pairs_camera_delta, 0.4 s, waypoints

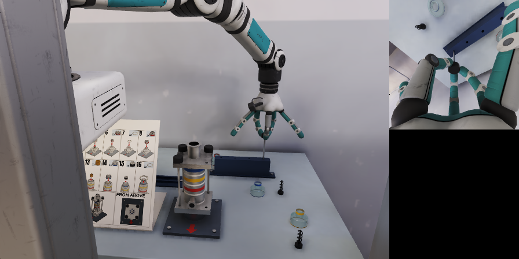R 245 16 1016, 1 94 33, 12 -33 93, 20, tips 0 -18 146, 110 -36 132, 10 14 146, -11 14 146, -111 -36 130. Base. Camera 520, -1 -94 -34

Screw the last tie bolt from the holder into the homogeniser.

position x=+0 y=-47 z=-17 grip=-16 thumb thumb_x=+0 thumb_y=+19 thumb_z=-11 index index_x=-9 index_y=+3 index_z=+7 middle middle_x=-11 middle_y=-14 middle_z=-11 ring ring_x=+11 ring_y=-15 ring_z=-11 little little_x=+10 little_y=+3 little_z=+8
